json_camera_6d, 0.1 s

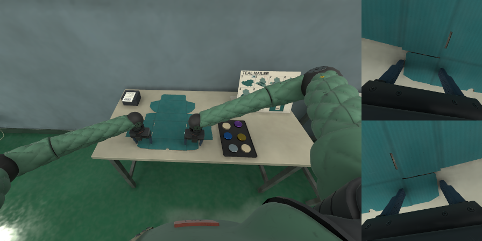R 77 145 889, -3 66 75, 100 5 0, 84. L -236 135 897, 3 66 75, 100 1 -5, 84. Base. Head -12 48. Camera 1554, 0 -66 -75
{"right": {"position": [0.077, 0.145, 0.889], "rotation": [0.039, -0.750, 0.661, 0.999, 0.050, -0.002], "gripper": 0.084}, "left": {"position": [-0.236, 0.135, 0.897], "rotation": [0.045, -0.751, 0.658, 0.999, 0.014, -0.051], "gripper": 0.084}, "base": [0.000, 0.000, 0.000], "head": [-0.211, 0.838]}

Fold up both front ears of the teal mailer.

{"right": {"position": [0.070, 0.145, 0.890], "rotation": [0.038, -0.747, 0.664, 0.999, 0.051, -0.001], "gripper": 0.085}, "left": {"position": [-0.229, 0.135, 0.898], "rotation": [0.045, -0.749, 0.660, 0.999, 0.018, -0.048], "gripper": 0.085}, "base": [0.000, 0.000, 0.000], "head": [-0.211, 0.838]}
